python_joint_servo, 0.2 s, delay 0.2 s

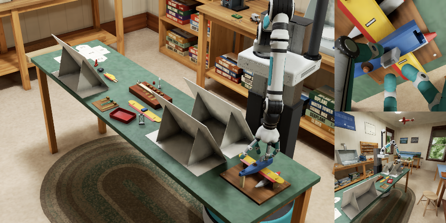R joints -36 45 111 -7 21 -38, 452 275 135, 7 -1 -100, 16 99 0, 35, tips 0 -27 146, 108 -35 133, 14 20 146, -14 20 147, -105 -34 136. Torso joints 868. Base. Camera 1960 1074 1395, -62 -57 -53, -68 73 0
arm.servo_j([-0.625, 0.788, 1.946, -0.128, 0.369, -0.665])
arm.gripper.move(0.035)
arm.move_thumb(0.000, -0.027, 0.146)
arm.move_index(0.108, -0.035, 0.133)
arm.move_middle(0.014, 0.020, 0.146)
arm.move_ring(-0.014, 0.020, 0.147)
arm.move_little(-0.105, -0.034, 0.136)
torso.move(0.868)
base.move(0.000, 0.000, 0.000)

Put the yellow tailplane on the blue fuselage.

arm.servo_j([-0.582, 0.693, 1.962, -0.104, 0.456, -0.837])
arm.gripper.move(0.060)
arm.move_thumb(0.000, -0.038, 0.146)
arm.move_index(0.113, -0.037, 0.130)
arm.move_middle(0.023, 0.031, 0.146)
arm.move_ring(-0.023, 0.031, 0.147)
arm.move_little(-0.112, -0.037, 0.130)
